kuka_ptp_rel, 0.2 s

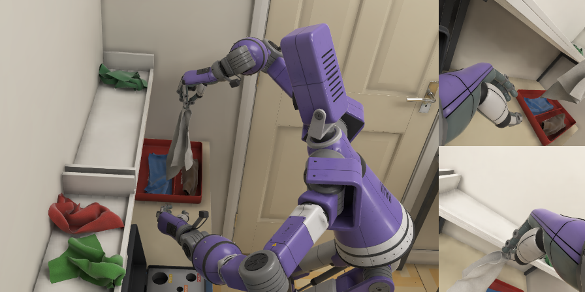R joints 141 40 -74 116 68 -89 67, 523 -71 454, 26 4 -97, 96 13 26, 0, tips 13 42 124, 24 46 124, 2 50 126, -10 43 56. L joints 110 70 -112 115 74 7 72, 491 120 175, 1 -91 -42, -100 -1 0, 31, tips 15 -24 125, 24 -70 125, 6 -70 125, -10 -40 66. Torso joints 375. Base. Camera 242 1267 1305, 10 -80 -59, -98 -19 9

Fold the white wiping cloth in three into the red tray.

R: PTP_REL {A1 -2.83, A2 -0.55, A3 -1.32, A4 0.04, A5 -1.93, A6 1.02, A7 0.73}
L: PTP_REL {A1 0.04, A2 0.00, A3 -0.06, A4 -0.02, A5 -0.06, A6 0.03, A7 0.07}
L: GRIP(31.5)
